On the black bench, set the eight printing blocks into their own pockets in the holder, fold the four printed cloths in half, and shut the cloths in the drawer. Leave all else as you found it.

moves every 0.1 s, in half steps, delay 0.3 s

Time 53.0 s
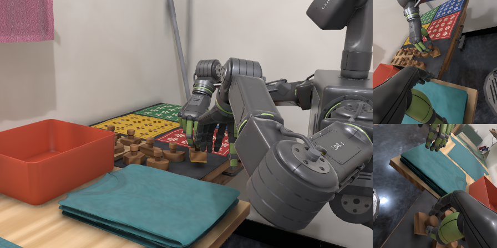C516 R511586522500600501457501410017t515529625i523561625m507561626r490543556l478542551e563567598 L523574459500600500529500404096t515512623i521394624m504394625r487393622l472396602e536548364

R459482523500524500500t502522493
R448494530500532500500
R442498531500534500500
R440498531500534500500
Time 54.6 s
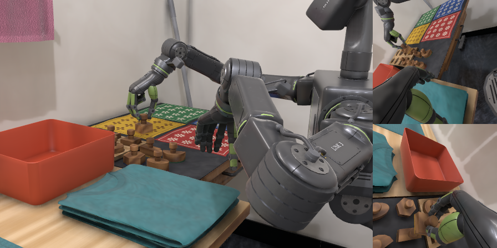C516 R468574545501600500405501470017t515529624i524561625m506561626r490543556l478542551e550554589 L523574459500600500529500404096t515512623i521394624m504394625r487393622l472396602e536548364

R444500530500532502500
R448498528502528500500
R459498523502524500500
R470498517500518502500
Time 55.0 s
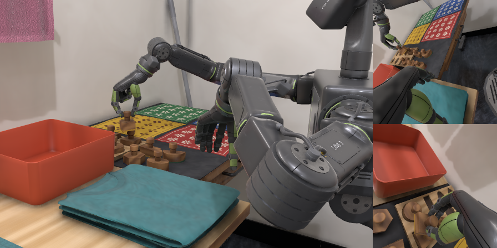C516 R454574552501600499400501497017t515529624i524561625m506561626r490543556l478542551e544551582 L523574459500600500529500404096t515512623i521394624m504394625r487393622l472396602e536548363

R483498510500510502500
hold
hold
hold
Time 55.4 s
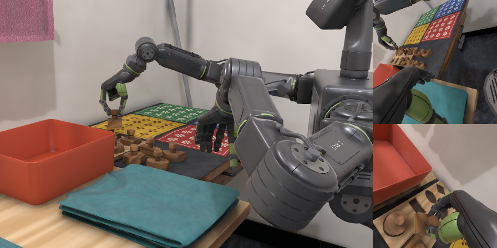C516 R444574556501600499401501515017t515529624i524561625m506561626r490543556l478542551e538548574 L523574459500600500529500404096t515512623i521394624m504394625r487393622l472396602e536548363

R502498500500502500500
hold
R506496503 B501500501
R511496507 B502499503
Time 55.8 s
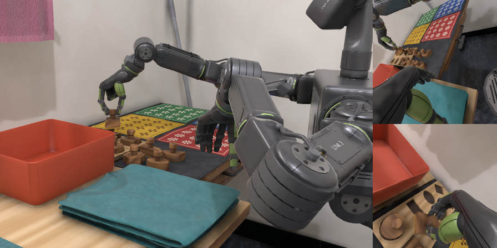C516 R443574557501600500401501517017t515529624i524561625m506561626r490543556l478542551e538548573 L523574459500600500529500404096t515512623i521394624m504394625r487393622l472396602e536548363

R515498512500502500500 B503499506
R518500514500504500500t501522493m499487494 B504498508
R524498517500504500500 B506498510
R530496520500504500500 B507497512
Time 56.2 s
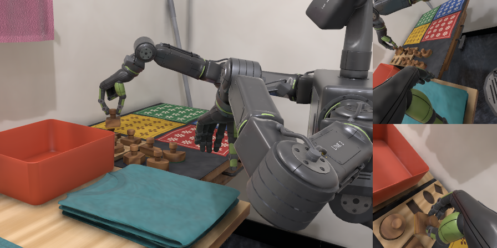C516 R443573557501600500402501517017t515529624i524561625m506561626r490543556l478542551e538548574 L523574458500600500530500404096t515512623i521394624m504394625r487393622l472396602e536548363

R531496524500506500500 B508497515
R535498526500506500500 B509497516
R539498527500506500500 B510497518
R543498529500508500500t501519494i498492497m500489495 B511496519
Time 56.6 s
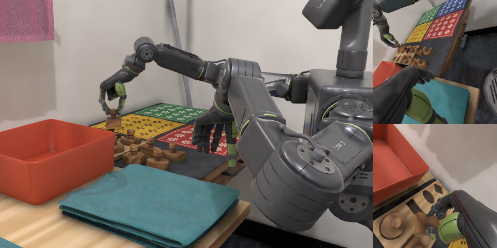C516 R444574557501600500402501517016t515529624i524561625m505560626r490543556l478542551e536549579 L521574457500600500532500405096t515512623i521394624m504394625r487393622l472396602e537548363

R547498532500508500500t500516496i498493498m501490496 B512496521
R546498534500508498500e533500540 B512496521
R548496534500510498500e535498540 B512495522
R550494534500510500500m499491495 B513495523
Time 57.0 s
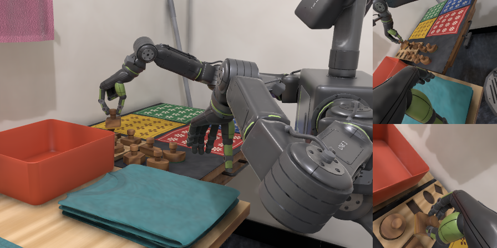C516 R443574557500600500401500517016t515529624i524561625m505560626r490543556l478542551e532552586 L519574455500600500538500407096t515512623i521394624m504394625r487393622l472396602e540548362

R552498534498508500500 B513495523
R550498534498508498500t501518495 B513495523
R550498534500510498500 B513496523
R548496534500508500500t501519494i499492497m500490495 B513496523
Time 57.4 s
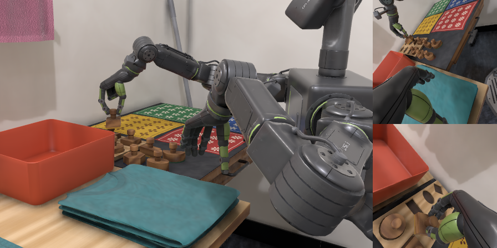C516 R444574557500600500402500518017t515528625i524561625m507560626r490543556l478542551e528552594 L516574453500600500544500410096t515512623i521394624m504394625r487393622l472396602e543548361

R549496532500508500500 B512496522
R547498532500508500500 B511496521
R545496532500508498500 B511496520
R541496529500508498500 B511496519
